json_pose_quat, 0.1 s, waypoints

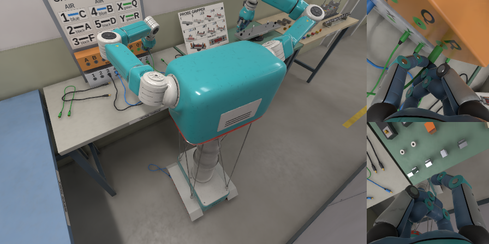R 400 -404 1118, 19 7 -98, -92 -33 -20, 0, tips 0 18 96, 15 0 123, 0 -16 68, -15 0 123. L 624 119 1006, 52 4 -85, 85 7 52, 0, tips 0 -17 96, 8 0 121, 0 16 69, -7 0 121. Base. Camera -424 404 1597, 55 -29 -78, -45 -89 1
{"right": {"position": [0.400, -0.404, 1.118], "rotation": [0.083, -0.813, 0.573, -0.058], "gripper": 0.000, "thumb": [0.000, 0.018, 0.096], "index": [0.015, 0.000, 0.123], "middle": [0.000, -0.016, 0.068], "ring": [-0.015, 0.000, 0.123]}, "left": {"position": [0.624, 0.119, 1.006], "rotation": [0.186, 0.652, 0.708, 0.197], "gripper": 0.000, "thumb": [0.000, -0.017, 0.096], "index": [0.008, 0.000, 0.121], "middle": [0.000, 0.016, 0.069], "ring": [-0.007, 0.000, 0.121]}, "base": [0.000, 0.000, 0.000]}

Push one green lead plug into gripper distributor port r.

{"right": {"position": [0.400, -0.404, 1.117], "thumb": [0.000, 0.023, 0.084], "middle": [0.000, -0.016, 0.075]}, "left": {"position": [0.633, 0.121, 1.006], "rotation": [0.189, 0.650, 0.709, 0.199], "thumb": [0.000, -0.024, 0.085], "index": [-0.006, 0.000, 0.112], "middle": [0.000, 0.017, 0.076], "ring": [0.006, 0.000, 0.112]}, "base": [0.000, 0.000, 0.001]}
